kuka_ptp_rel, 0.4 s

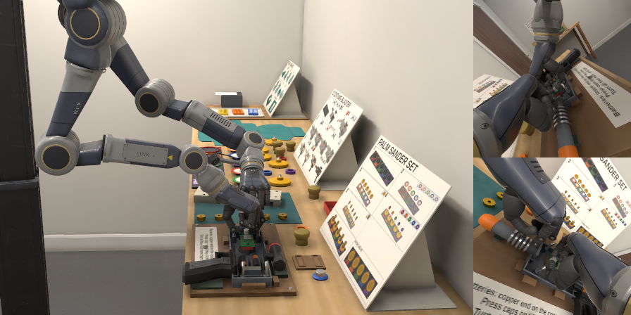R joints 30 -17 -22 95 -15 -39 13, 411 -223 33, 8 -2 -100, 96 -27 8, 0, tips 18 38 106, 18 61 108, 7 43 67, -10 40 60, -21 40 54. L joints -23 45 -14 18 79 -66 -110, 436 -170 46, -10 -38 -92, 25 88 -39, 0, tips 21 -44 80, 17 -48 124, 6 -44 74, -10 -40 66, -22 -39 59. Torso joints 796. Base. Camera -38 -1517 614, 30 91 -27, 95 -31 1

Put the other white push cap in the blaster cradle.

R: PTP_REL {A1 -0.15, A2 -0.07, A3 -0.14, A4 1.67, A5 0.13, A6 -1.62, A7 -0.19}
R: SET_thumb({thumb_x -0.5, thumb_y -2.7, thumb_z 1.4})
R: SET_index({index_x -1.0, index_y 3.2, index_z 2.0})
R: SET_middle({middle_x 0.0, middle_y 1.0, middle_z -2.7})
R: SET_ring({ring_x 0.1, ring_y 1.0, ring_z -2.9})
R: SET_little({little_x -0.4, little_y 1.3, little_z -3.3})
L: PTP_REL {A1 -0.03, A2 0.11, A3 0.03, A4 -0.22, A5 0.04, A6 0.01, A7 -0.11}
